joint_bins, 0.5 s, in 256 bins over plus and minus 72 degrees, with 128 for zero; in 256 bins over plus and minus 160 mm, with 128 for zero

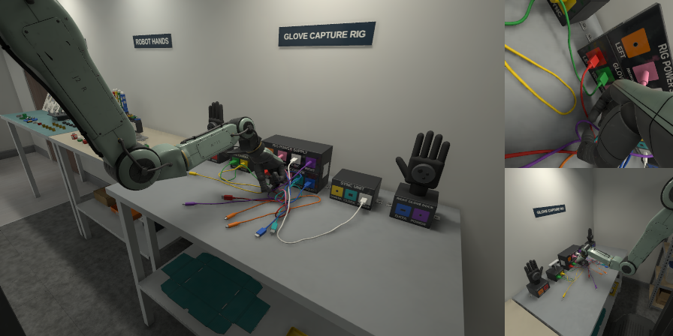R joints 8 14 86 -16 -69 -17, 632 -145 19, -17 -42 -89, 98 0 -19, 7, tips 22 38 129, 24 75 131, 8 53 89, -13 48 80. Torso joints 685. Base. Camera -71 -559 467, 74 53 -40, 59 -81 1

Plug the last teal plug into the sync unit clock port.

128 128 128 128 128 128 0 128 130 128 129 123 128 128 128 128 128 128 128 128 128 128 128
